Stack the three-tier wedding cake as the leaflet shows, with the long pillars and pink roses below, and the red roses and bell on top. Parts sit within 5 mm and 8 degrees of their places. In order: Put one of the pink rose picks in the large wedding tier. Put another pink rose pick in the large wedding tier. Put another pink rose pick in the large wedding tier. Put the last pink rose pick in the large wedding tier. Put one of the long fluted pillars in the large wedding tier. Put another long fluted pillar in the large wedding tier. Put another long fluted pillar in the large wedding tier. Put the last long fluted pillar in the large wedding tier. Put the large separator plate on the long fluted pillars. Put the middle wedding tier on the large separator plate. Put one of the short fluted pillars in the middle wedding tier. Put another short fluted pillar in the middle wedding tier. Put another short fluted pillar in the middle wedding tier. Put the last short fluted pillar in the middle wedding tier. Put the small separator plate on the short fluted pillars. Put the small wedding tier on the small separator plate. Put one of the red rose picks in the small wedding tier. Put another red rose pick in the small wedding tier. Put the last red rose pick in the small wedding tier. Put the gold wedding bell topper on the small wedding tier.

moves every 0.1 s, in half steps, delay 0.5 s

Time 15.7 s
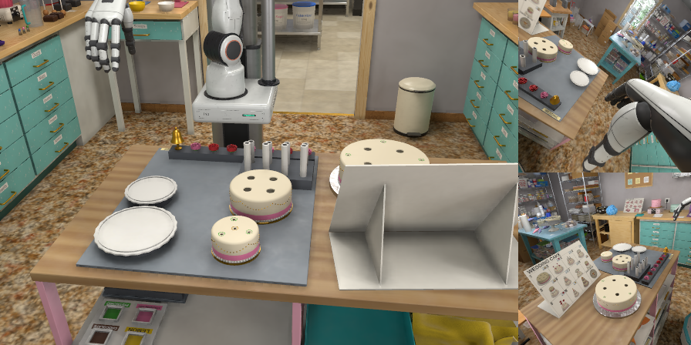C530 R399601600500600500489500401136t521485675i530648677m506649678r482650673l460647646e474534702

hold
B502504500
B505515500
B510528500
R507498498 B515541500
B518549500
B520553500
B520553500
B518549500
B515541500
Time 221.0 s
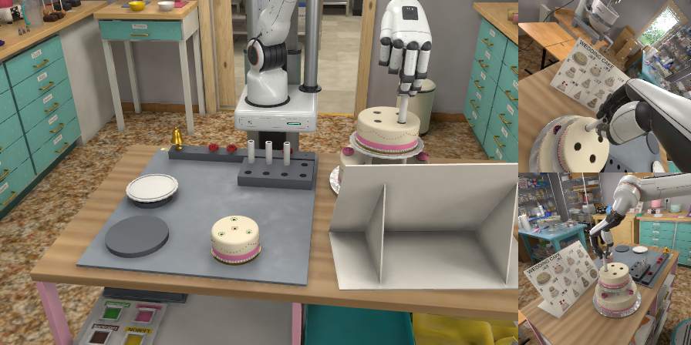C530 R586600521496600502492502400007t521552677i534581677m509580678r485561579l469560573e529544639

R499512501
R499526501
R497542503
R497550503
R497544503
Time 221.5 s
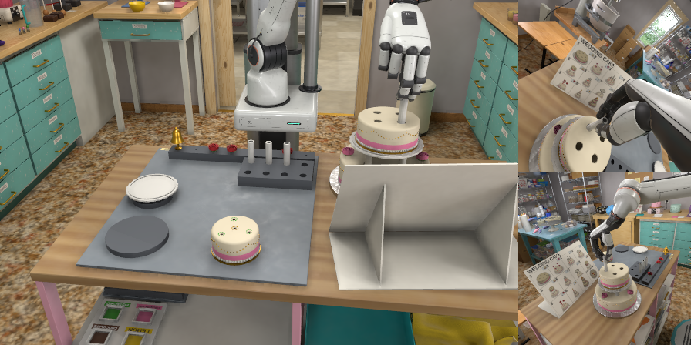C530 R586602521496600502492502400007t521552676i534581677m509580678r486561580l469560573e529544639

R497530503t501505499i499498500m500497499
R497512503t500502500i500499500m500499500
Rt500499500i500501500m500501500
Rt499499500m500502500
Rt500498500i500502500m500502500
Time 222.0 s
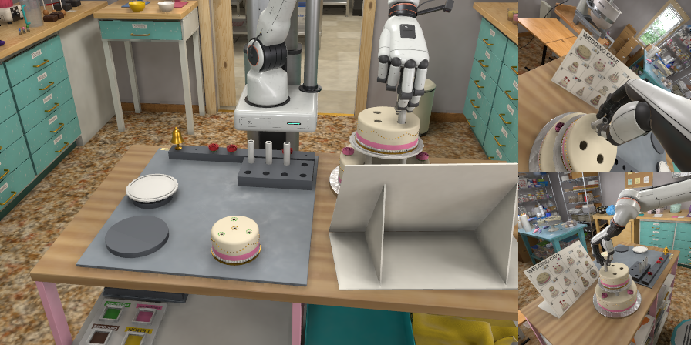C530 R586611521496600502492502400007t521552676i534581677m509580678r486561580l469560573e529544639

Rt500497500i500503500m500503500
Rt500495500i500505500m500507500r500499502l500499502
Rm500506500r500497505l500500504
Rr500499504l500498505
Rr500498509l502497508
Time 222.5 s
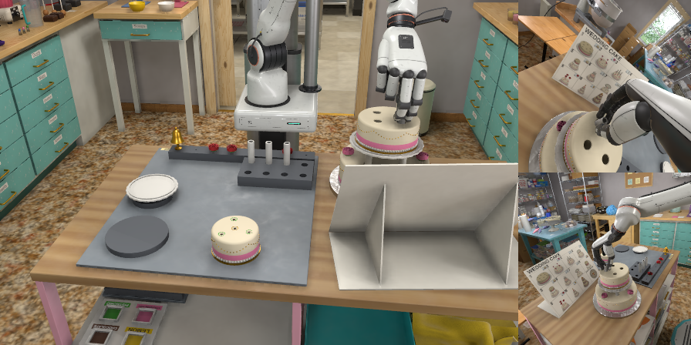C530 R586615521496600502492502400010t522551677i534582678m509581678r486561580l469560573e529544639

Rl502497505
Rr500499507l501498504
Rl500500502
Rr500500502l500500503
hold
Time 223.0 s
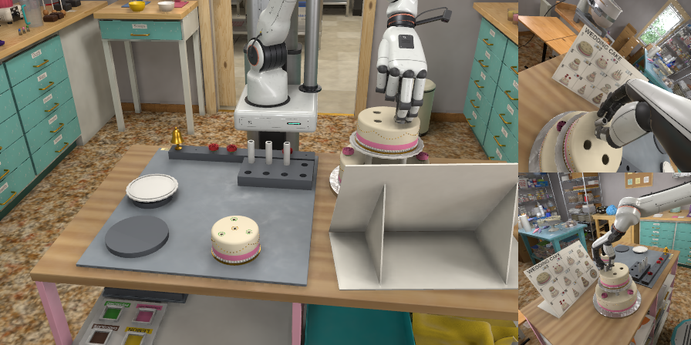C530 R586615521496600502492502400021t521546677i534588678m509588678r486559585l468559577e529544639

hold
R499490501
R499480501
R499468504
R496462504t500497500i500503501m500503500
R486460506500496500500
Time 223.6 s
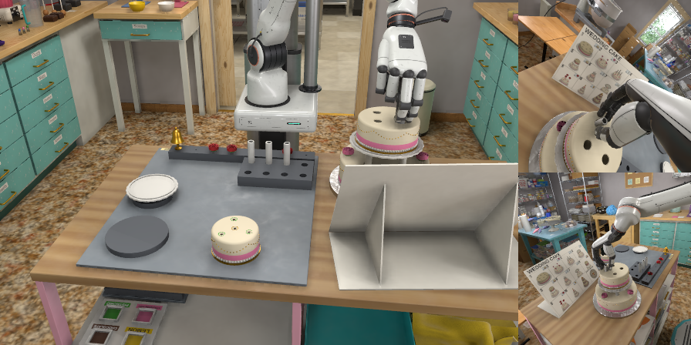C530 R586615521496600502492502400021t521545677i534588678m509588678r486557593l469556585e529544639

R471466511500490500500t500497500i500503500
R444476520500482497500
R421486528500476497500
R405494533500472497500
R401502534500470497500
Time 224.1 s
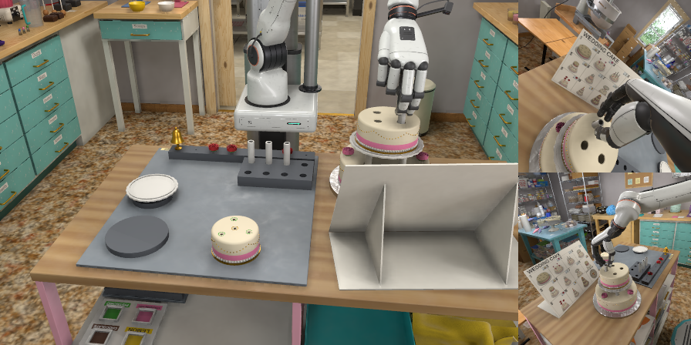C530 R586609521496600502492502400022t521545677i534588678m509589678r486557594l469556585e529544640

R400514533500470497500
R401528534501470499500
R407540531501472499500
R408550530501472499500
R409554531501472499500
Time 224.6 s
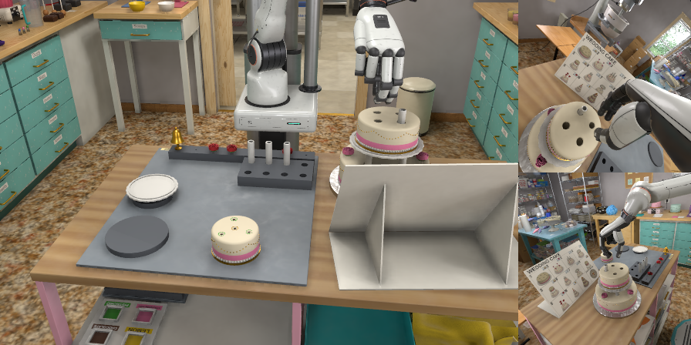C530 R570604527496600501511501401028t521542677i534591678m509591678r486557594l469556585e517537651

R411554530501474499500
R411554530501474499500
R412556528501472499500
R419552526501474499500
R428546526503476500500
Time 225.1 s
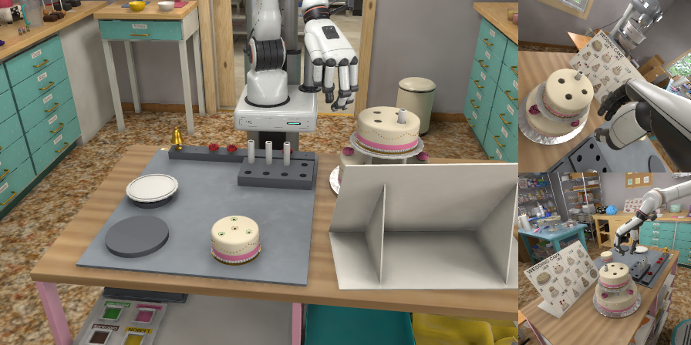C530 R544613535498600500539501408028t521542677i534591678m509591678r486557594l469556585e508534663

R443536521501482501500
R464522513501490501500
R483510506501494501500
hold
hold
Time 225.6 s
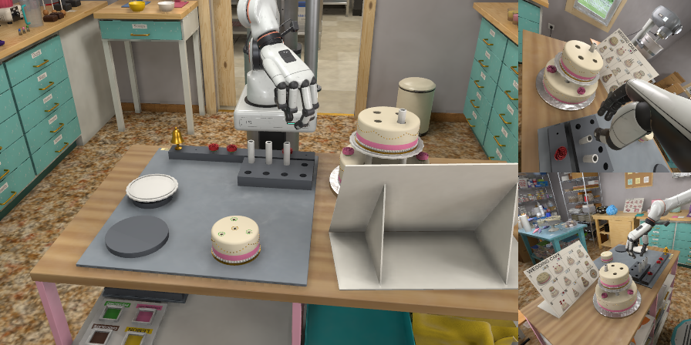C530 R521628542500600499561499421028t521542677i534591678m509591678r486557594l469556585e505534664

R500498503
hold
hold
hold
R501500501
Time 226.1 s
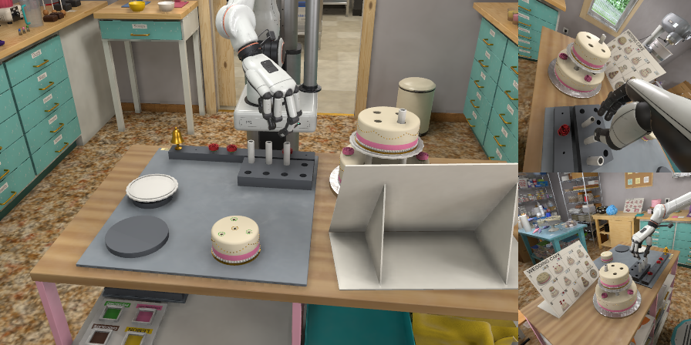C530 R512634545500600499569499428028t521542677i534591678m509591678r486557594l469556585e503534661

hold
hold
R499498501
hold
hold
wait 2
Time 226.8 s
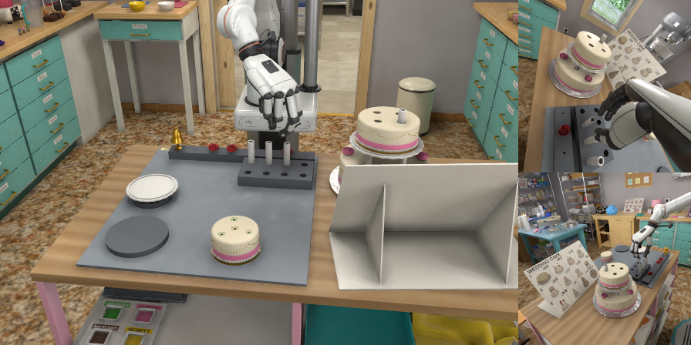C530 R512634545500600500569500428028t521542677i534591678m509591678r486557594l469556585e503534661

hold
R507508501
R514518502
R520532502
R518540501
R511542502
R503536503
R500526503
R499518501
R499510501
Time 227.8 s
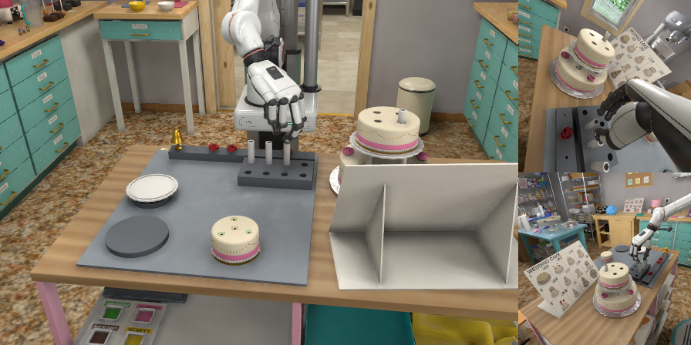C530 R516640545500600500569500428028t521542677i534591678m509591678r486557594l469556585e503534659

hold
hold
R500498503t500504500i500498500m500497500
Rt500506500i500496500m500495500
Rt500506500i500496500m500495500
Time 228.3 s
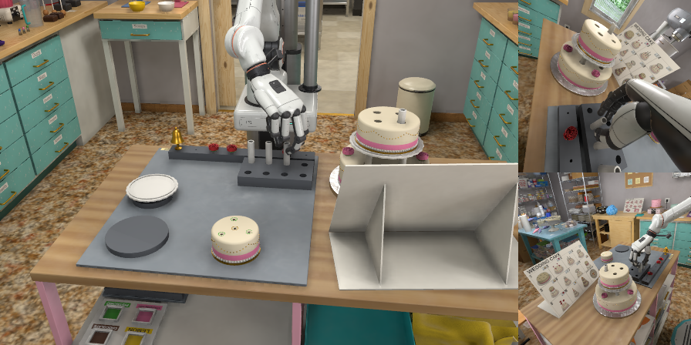C530 R517648545500600500569500428028t521542677i534591678m509591678r486557594l469556585e503535656

Rt500505500i500495500m500494500
Rt500505500i500495500m500494500
Rt500505500i500495500m500494500
Rt500505500i500495500m500494500
Rt500500499i500495500m500499500
Rt500504498i499499499m500498498l501500499
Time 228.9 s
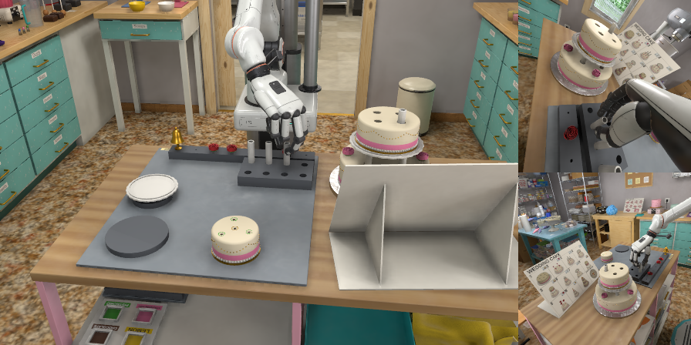C530 R517648545500600500569500428019t521547677i534588678m509587678r486557594l469556585e503535656

Rt501508497i499498498m500497497r500500497l501500497
Rt501511497m500496498r500500496l501501496
Rt500507498m500497499r500500496
Rr500500496l501501496
Rr500500496
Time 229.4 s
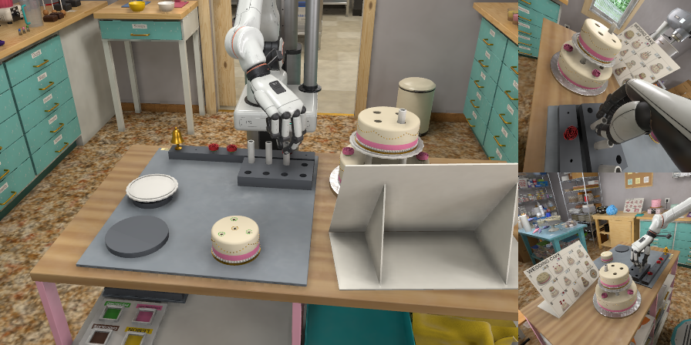C530 R517648545500600500569500428009t521551677i534582678m509580679r486557594l469556585e503535656

Rr500501496l500501497
R499496501r500501496l500501497
R499488501
R499478501r500501496l500501497
R499462501
